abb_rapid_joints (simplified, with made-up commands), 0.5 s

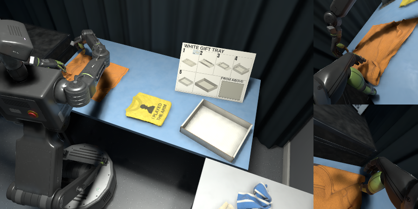R joints 79 1 -86 42 94 -41 -21, 647 92 859, 8 10 -99, 56 82 13, 40, tips 15 19 124, 21 74 125, 4 74 125, -12 75 121, -27 77 109. L joints 93 64 -116 135 -142 39 -127, 381 141 862, 10 -8 -99, -73 67 -13, 94, tips 15 8 124, 21 -100 126, 4 -102 126, -13 -103 121, -28 -102 104. Torso joints 377. Base. Camera -549 -674 1892, 62 11 -78, 20 -98 1
T_ROB_R: MoveAbsJ [78.8,0.6,-86.4,41.9,94.4,-40.9,-21.3], v10, fine, tool0;
T_ROB_R: g_MoveTo 40.4;
T_ROB_R: Set_thumb [15.1,19.0,124.2];
T_ROB_R: Set_index [20.9,74.4,125.3];
T_ROB_R: Set_middle [3.9,74.3,125.2];
T_ROB_R: Set_ring [-12.4,75.0,121.3];
T_ROB_R: Set_little [-27.3,77.0,109.2];
T_ROB_L: MoveAbsJ [93.4,64.1,-116.4,135.5,-142.3,38.8,-127.2], v10, fine, tool0;
T_ROB_L: g_MoveTo 94.4;
T_ROB_L: Set_thumb [14.8,8.5,123.8];
T_ROB_L: Set_index [20.8,-99.6,126.1];
T_ROB_L: Set_middle [3.8,-102.2,125.6];
T_ROB_L: Set_ring [-13.0,-102.6,121.2];
T_ROB_L: Set_little [-27.9,-101.7,103.8];
Set_torso [377.2];
Set_base [0.0,0.0,0.0];

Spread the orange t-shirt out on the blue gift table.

T_ROB_R: MoveAbsJ [84.0,12.8,-92.7,64.5,82.3,-39.6,5.6], v200, fine, tool0;
T_ROB_R: g_MoveTo 40.5;
T_ROB_R: Set_thumb [15.1,18.6,124.2];
T_ROB_R: Set_index [20.8,74.7,125.4];
T_ROB_R: Set_middle [4.5,75.1,125.4];
T_ROB_R: Set_ring [-12.6,74.8,121.2];
T_ROB_R: Set_little [-27.0,77.0,109.1];
T_ROB_L: MoveAbsJ [96.7,57.7,-111.9,134.9,-136.7,49.3,-119.0], v80, fine, tool0;
T_ROB_L: g_MoveTo 95.2;
T_ROB_L: Set_thumb [14.7,9.3,123.5];
T_ROB_L: Set_index [21.4,-102.8,125.1];
T_ROB_L: Set_middle [3.9,-102.4,125.5];
T_ROB_L: Set_ring [-12.9,-102.7,121.2];
T_ROB_L: Set_little [-28.0,-101.0,104.2];
Set_base [0.0,0.2,0.0];
